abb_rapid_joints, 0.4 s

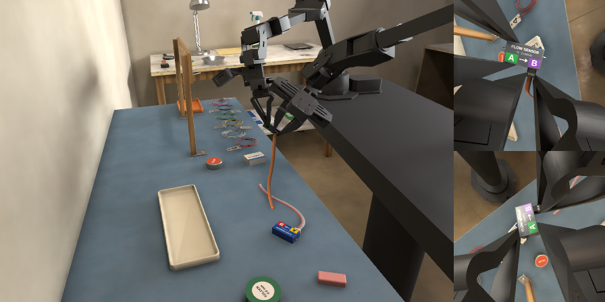R joints 47 42 53 16 76 59, 408 -10 122, -10 30 -95, 26 93 26, 24. L joints 59 24 91 -26 38 139, 388 32 111, 48 -27 -84, -75 37 -55, 11. Camera 564 725 418, -7 -89 -45, -99 10 -4
T_ROB_R: MoveAbsJ [47.3,41.9,53.3,16.5,76.4,58.7], vmax, fine, tool0;
T_ROB_R: g_MoveTo 24.1;
T_ROB_L: MoveAbsJ [58.9,24.0,91.3,-26.1,37.9,139.3], vmax, fine, tool0;
T_ROB_L: g_MoveTo 10.8;

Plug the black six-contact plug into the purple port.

T_ROB_R: MoveAbsJ [47.2,41.9,53.3,16.7,76.3,58.4], vmax, fine, tool0;
T_ROB_R: g_MoveTo 14.1;
T_ROB_L: MoveAbsJ [60.0,24.3,90.9,-29.5,39.7,144.9], vmax, fine, tool0;
T_ROB_L: g_MoveTo 0.8;
